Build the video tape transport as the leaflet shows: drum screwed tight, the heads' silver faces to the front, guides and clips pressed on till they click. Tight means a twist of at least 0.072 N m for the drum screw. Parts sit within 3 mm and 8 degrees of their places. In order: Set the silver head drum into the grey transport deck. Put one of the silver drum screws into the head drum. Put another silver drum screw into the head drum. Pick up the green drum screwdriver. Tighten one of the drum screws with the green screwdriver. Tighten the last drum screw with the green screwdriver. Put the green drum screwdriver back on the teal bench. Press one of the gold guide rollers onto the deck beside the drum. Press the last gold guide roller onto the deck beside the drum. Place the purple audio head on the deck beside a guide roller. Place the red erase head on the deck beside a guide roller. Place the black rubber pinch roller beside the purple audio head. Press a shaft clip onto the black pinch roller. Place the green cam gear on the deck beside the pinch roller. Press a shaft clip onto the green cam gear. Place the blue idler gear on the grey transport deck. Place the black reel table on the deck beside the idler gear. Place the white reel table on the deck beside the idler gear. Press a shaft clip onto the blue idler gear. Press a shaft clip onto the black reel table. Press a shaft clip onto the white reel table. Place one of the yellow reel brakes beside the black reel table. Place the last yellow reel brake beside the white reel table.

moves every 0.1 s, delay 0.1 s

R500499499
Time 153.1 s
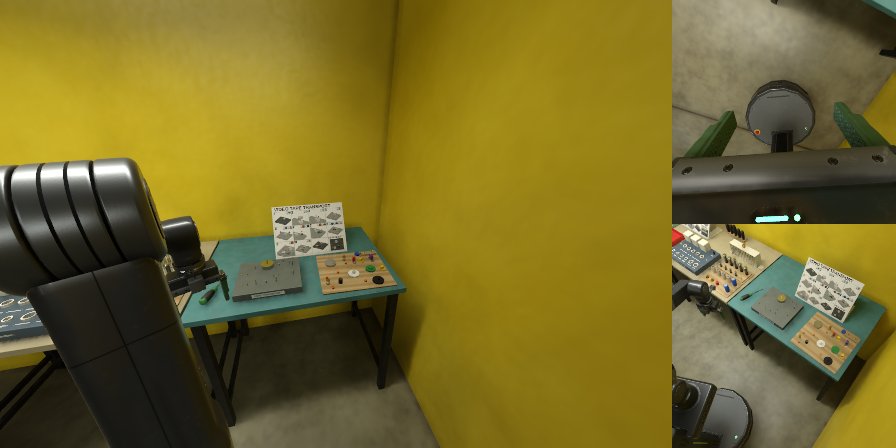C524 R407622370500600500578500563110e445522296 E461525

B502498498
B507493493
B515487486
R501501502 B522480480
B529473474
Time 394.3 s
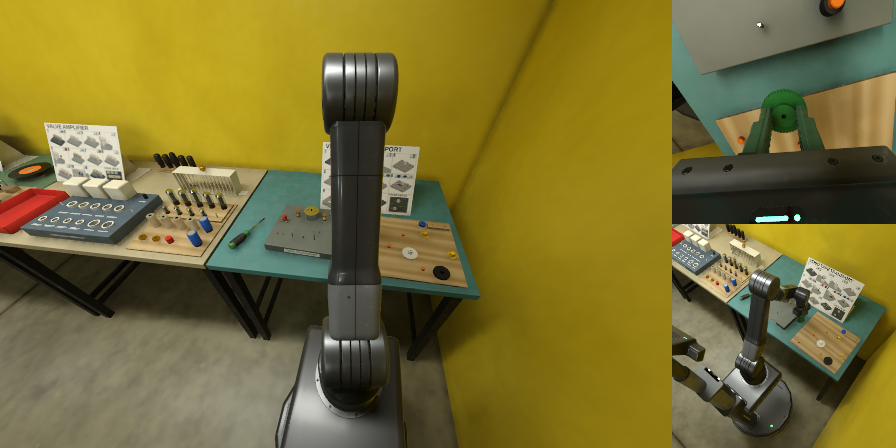C543 R520651401501600500536500593026e507525338 E508543

R452496507
R456501507
R473511504
R491518500
R500513499
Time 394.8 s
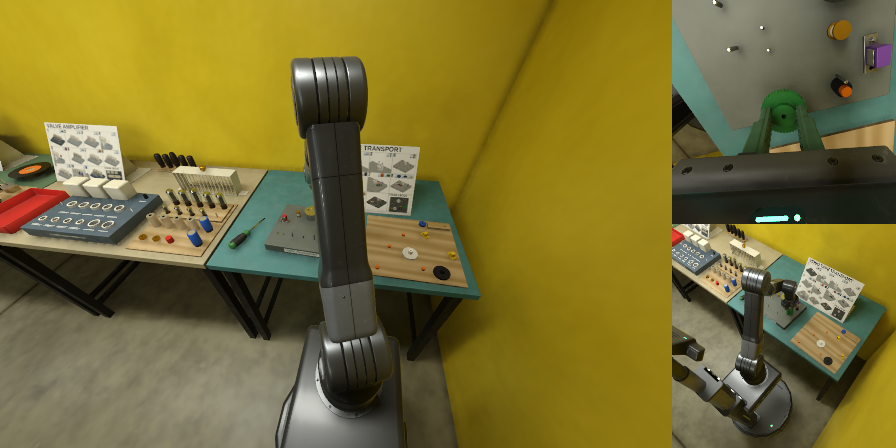C543 R500653404500600500536500593026e497526340 E508543

hold
hold
hold
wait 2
R501499499
R502500499
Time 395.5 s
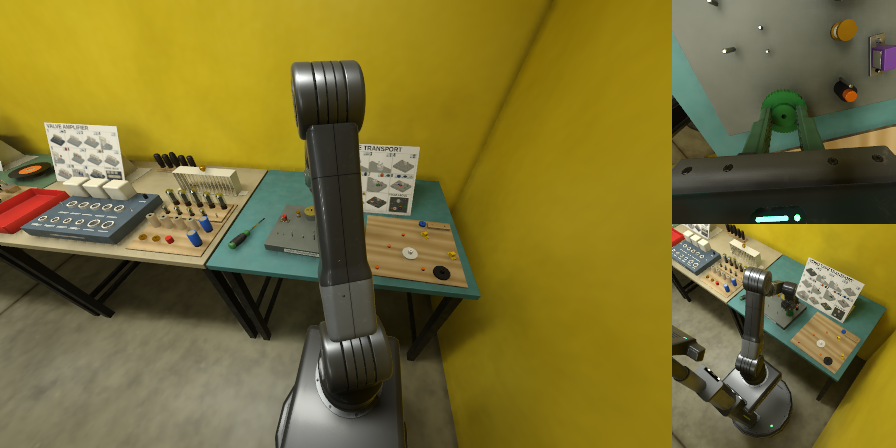C543 R500655404500600500536500593026e496528342 E508543

hold
hold
hold
R500501498
R500502498501501500500
R501502499
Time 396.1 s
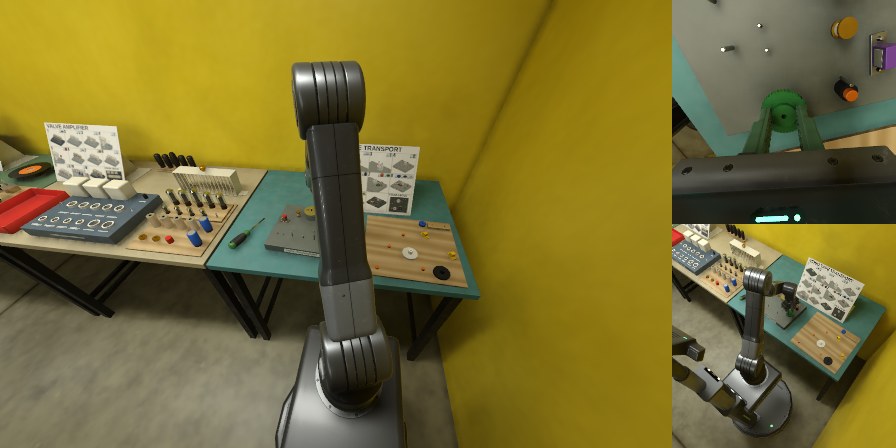C543 R500656404500600500537500593026e496528342 E508543

hold
hold
hold
R500502499
R499505499
R499508499
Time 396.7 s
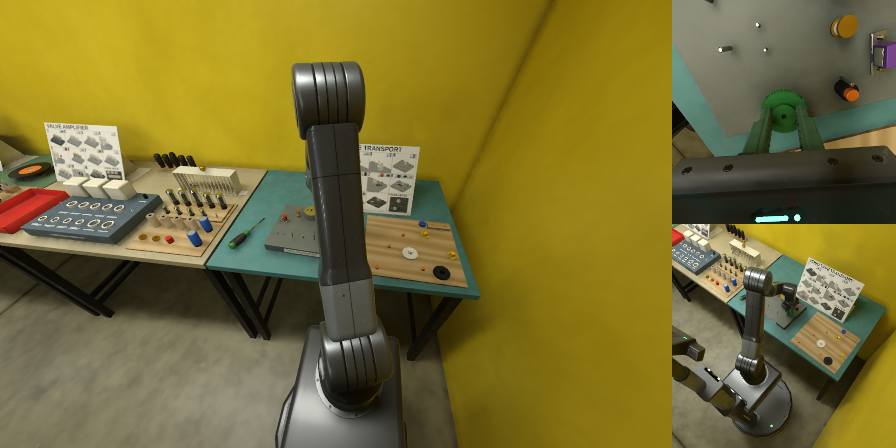C543 R501656404500600501537499593026e496528343 E508543

R500509499
R501508499
R501507499
R500506499
R500504499
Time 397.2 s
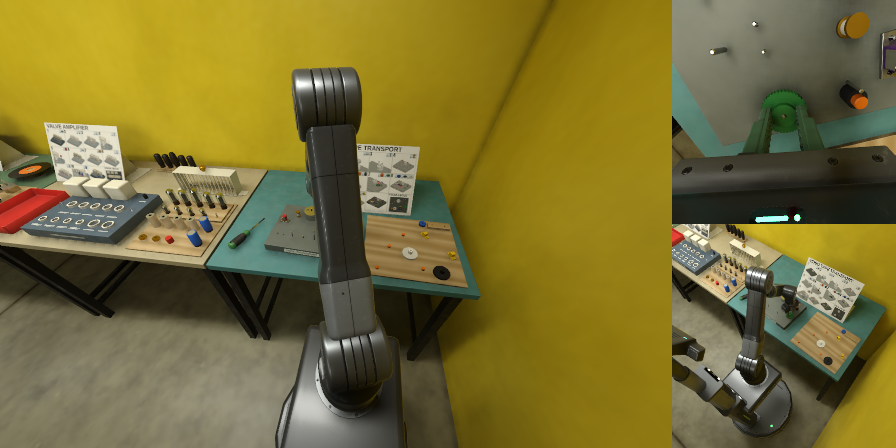C543 R500661404500600501537500593026e495530346 E508543

hold
hold
R500501499500500500515
R500501499500500500511
hold
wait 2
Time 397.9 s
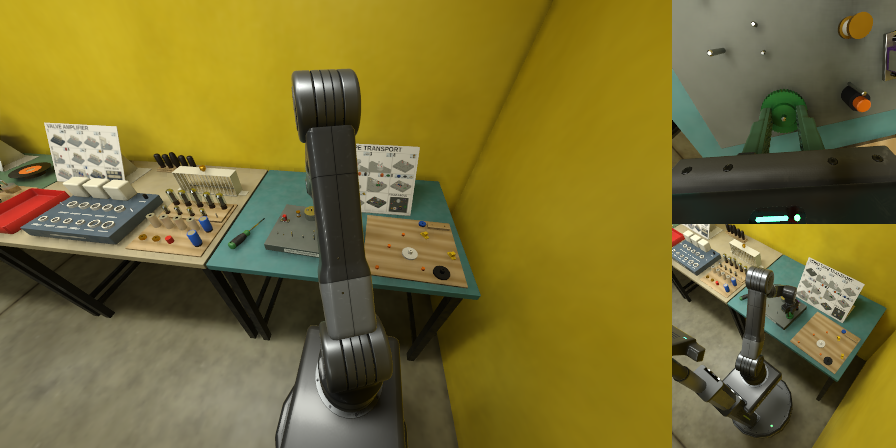C543 R500662404500600500537500593036e495531347 E508543

hold
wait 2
R501492499
R503486497
R515484486
R528486473500500500488
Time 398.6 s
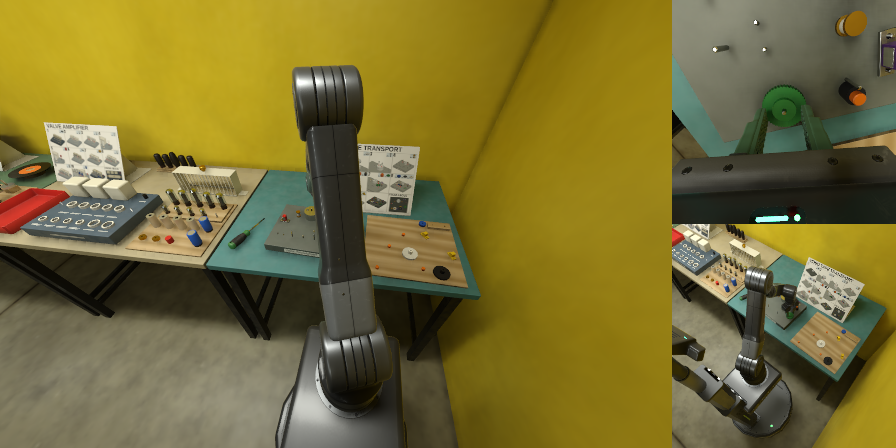C543 R502659403500600500537500593037e496529344 E508543

R537492466
R540499463
R541503462
R541504462
R541504462
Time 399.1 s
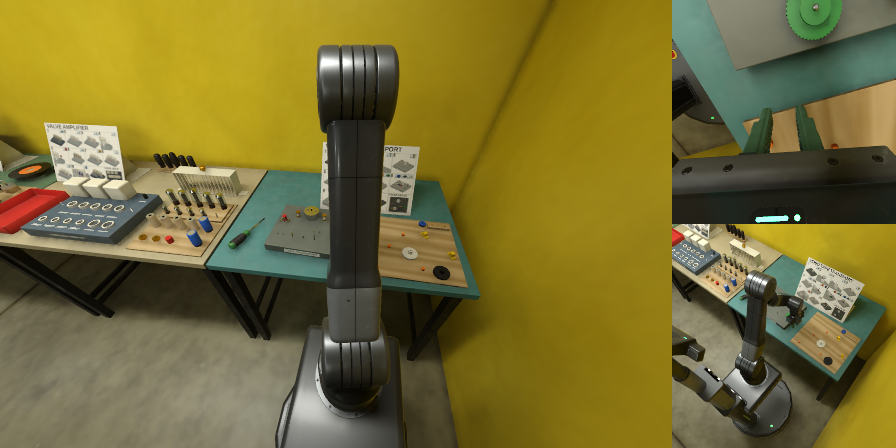C543 R522657384499600501537500593025e506523334 E508543

R538505464
R528510474
R516513485
R507509493
hold
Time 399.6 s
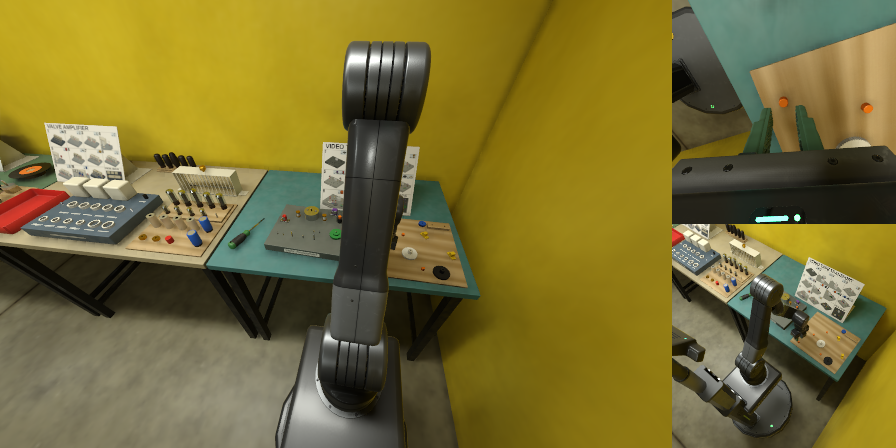C543 R537662370499600500537500593025e514522332 E508543

hold
hold
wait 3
R499500500
hold
hold
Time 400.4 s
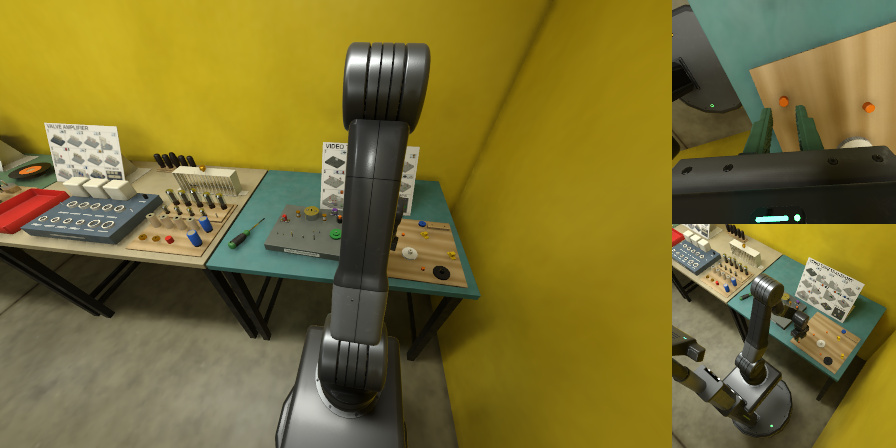C543 R537662370500600500537500593025e515522332 E508543

hold
R500507499
R500515499
R500519499
R500518499
R500513499
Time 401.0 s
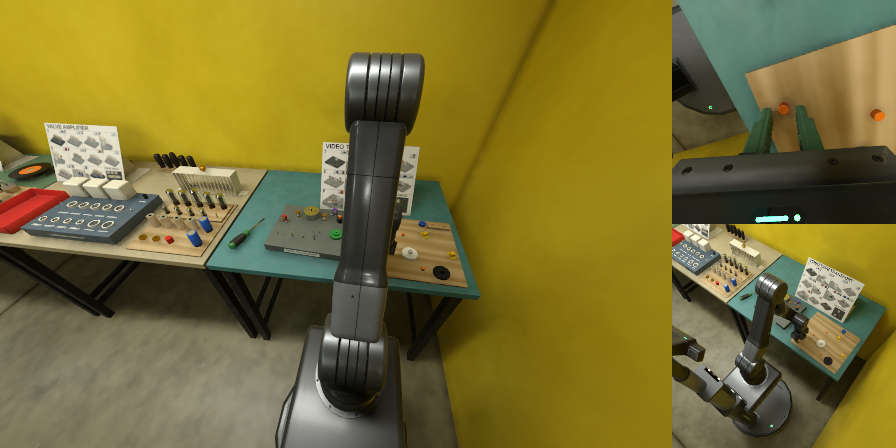C543 R537669370500600500537500593025e515525338 E508543

R500507499
R500503499
hold
hold
R499499499500500500475
hold
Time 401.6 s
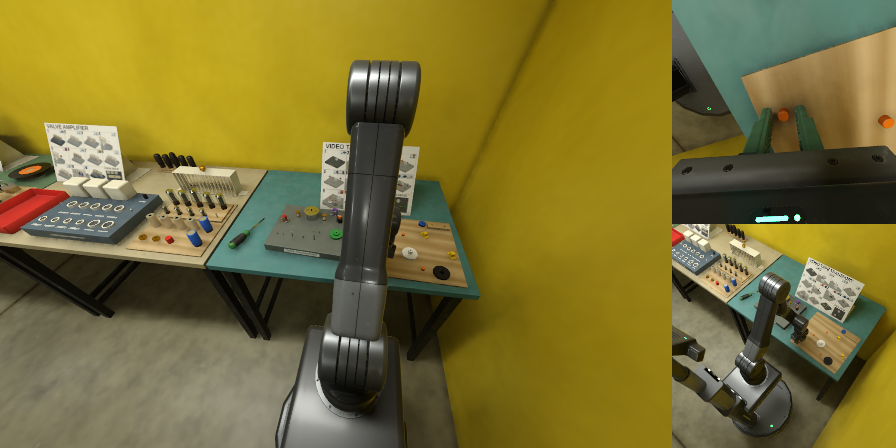C543 R537672370500600500537500593025e516527342 E508543

hold
hold
hold
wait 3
R500493500
R498485501
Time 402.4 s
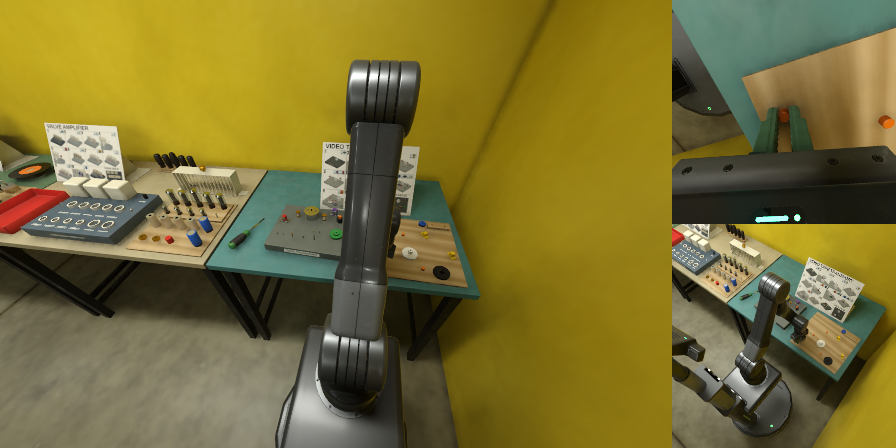C543 R537672370500600500537500593012e516527342 E508543

R489478509
R479475519
R470478526
R466482530
R465484532
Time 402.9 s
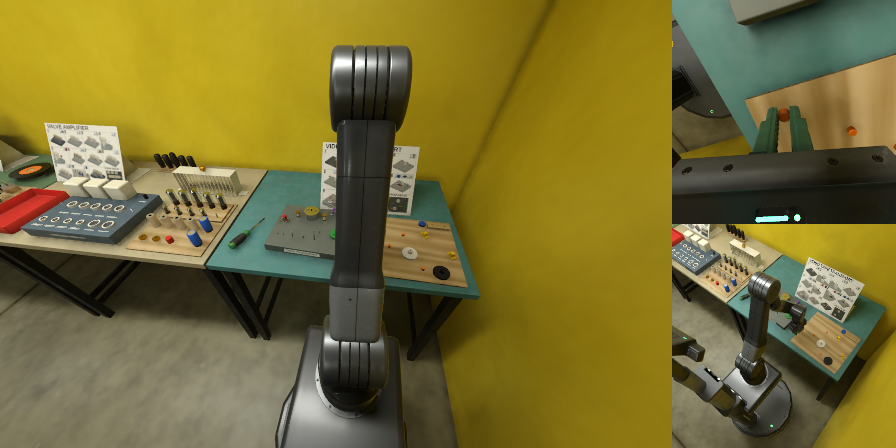C543 R527660380500600500537500593012e510523335 E508543

R464485532
R464486531
R465486531
R466489531
R468495528
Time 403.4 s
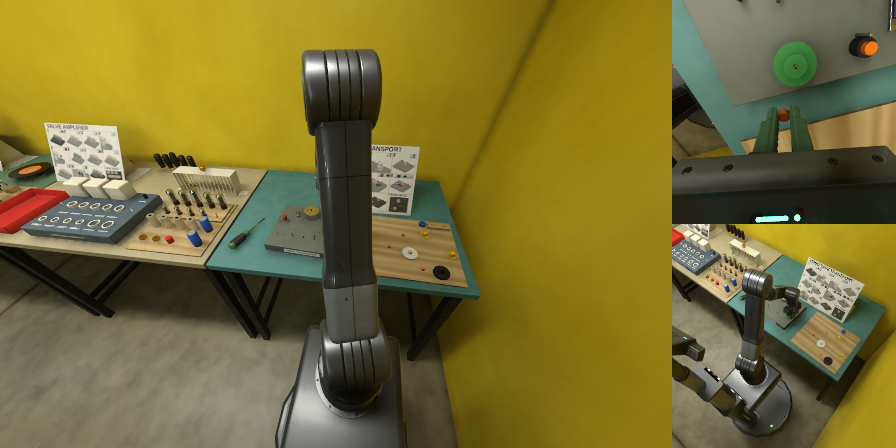C543 R507652398500600500537500593012e501524336 E508543

R480508517
R493517506
R500512500
hold
R501499498
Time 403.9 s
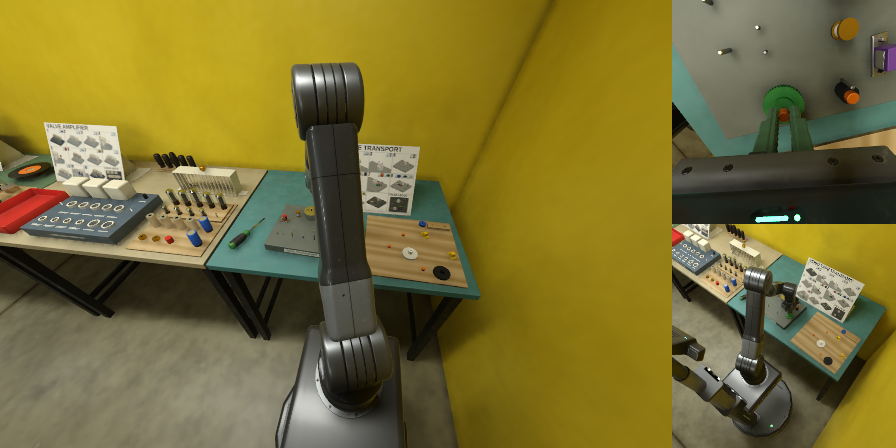C543 R500657404500600500537500593012e496528343 E508543

hold
hold
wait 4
R501502498
R501505498
R501506499
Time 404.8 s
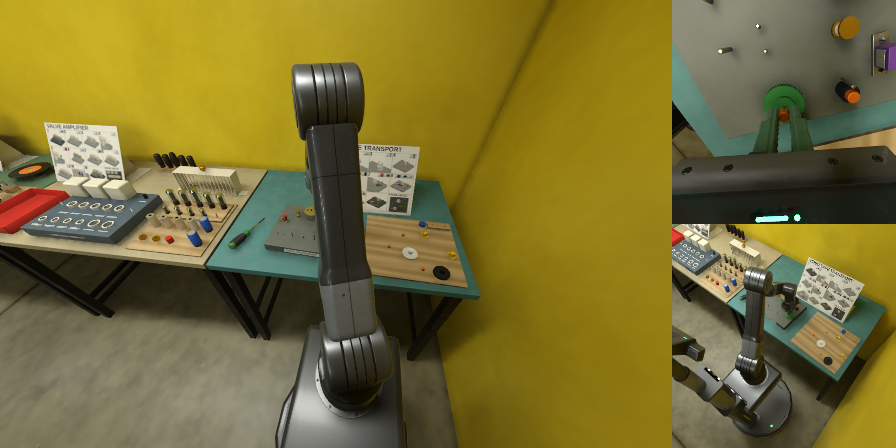C543 R500657404500600500537500593012e496528343 E508543

R500506500
R500506499
R500506499
R500505499
R501506499
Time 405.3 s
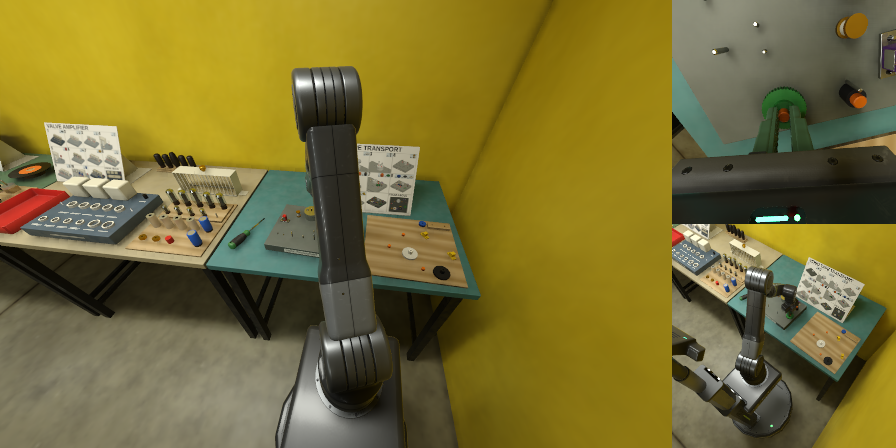C543 R500660404500600500537500593012e496530345 E508543

hold
hold
hold
R500502499
R501499499
R501498499
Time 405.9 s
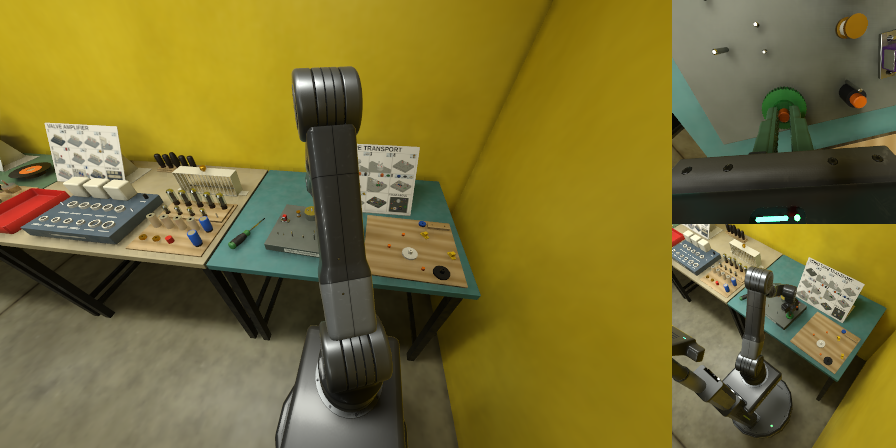C543 R500660404500600500537500593012e496530345 E508543

hold
hold
R501498499500500500514
R501498499500500500510
hold
hold
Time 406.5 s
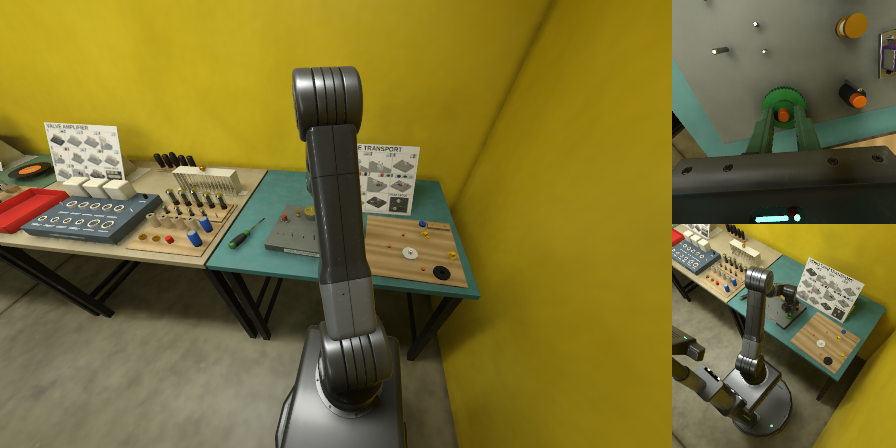C543 R500660404500600500537500593026e496530345 E508543

hold
hold
hold
hold
R500493499
R503486499
